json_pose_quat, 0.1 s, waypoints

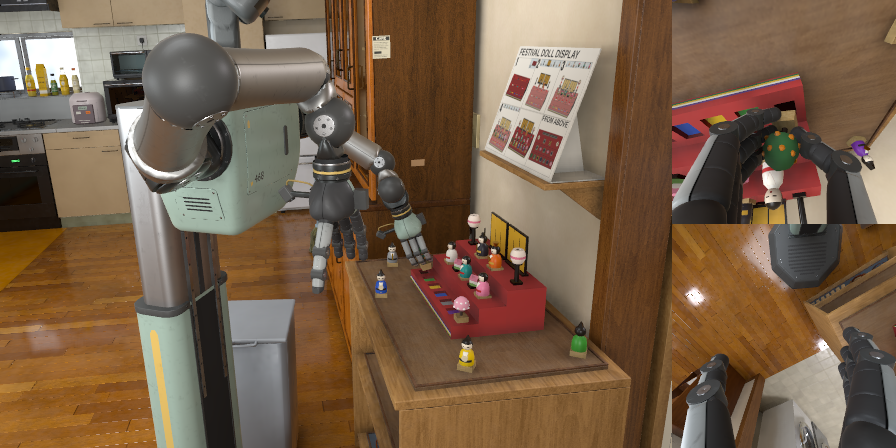R 336 -185 369, 0 0 -100, 0 100 0, 126, tips 0 -75 145, 23 74 147, 0 74 147, -23 74 147. L 301 589 93, 35 19 -92, -21 97 12, 14, tips 0 16 145, 23 -12 146, 0 -15 147, -23 -13 146. Base. Camera 675 -1021 727, -35 88 -30, 93 36 -4
{"right": {"position": [0.336, -0.185, 0.369], "rotation": [0.001, 0.000, -1.000, 0.001], "gripper": 0.126, "thumb": [0.000, -0.075, 0.145], "index": [0.023, 0.074, 0.147], "middle": [0.000, 0.074, 0.147], "ring": [-0.023, 0.074, 0.147]}, "left": {"position": [0.301, 0.589, 0.093], "rotation": [0.184, -0.095, 0.975, 0.077], "gripper": 0.014, "thumb": [0.000, 0.016, 0.145], "index": [0.023, -0.012, 0.146], "middle": [0.000, -0.015, 0.147], "ring": [-0.023, -0.013, 0.146]}, "base": [0.000, 0.000, 0.000]}

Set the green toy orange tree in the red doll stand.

{"right": {"position": [0.336, -0.186, 0.369], "rotation": [0.001, 0.000, -1.000, 0.000]}, "left": {"position": [0.299, 0.591, 0.087], "gripper": 0.000, "thumb": [0.000, 0.013, 0.143], "index": [0.023, -0.013, 0.146], "middle": [0.000, -0.009, 0.145], "ring": [-0.023, -0.012, 0.146]}}
